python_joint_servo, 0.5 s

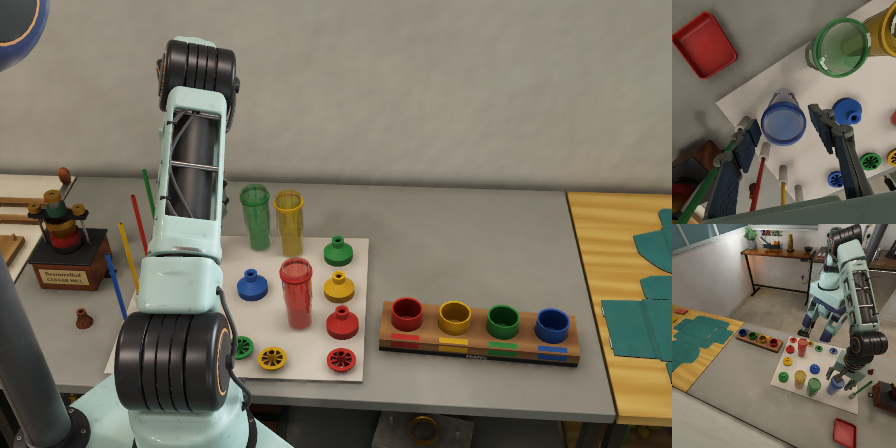R joints -38 58 20 67 -20 59 39, 441 478 147, 0 0 -100, 36 -93 0, 69. Torso joints 424. Base. Camera -258 -501 1058, 57 52 -64, 65 -76 -3
arm.servo_j([-0.670, 1.014, 0.355, 1.161, -0.347, 1.027, 0.685])
arm.gripper.move(0.069)
torso.move(0.424)
base.move(0.000, 0.000, 0.000)

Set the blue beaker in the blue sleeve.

arm.servo_j([-0.671, 1.018, 0.353, 1.163, -0.349, 1.019, 0.686])
arm.gripper.move(0.050)
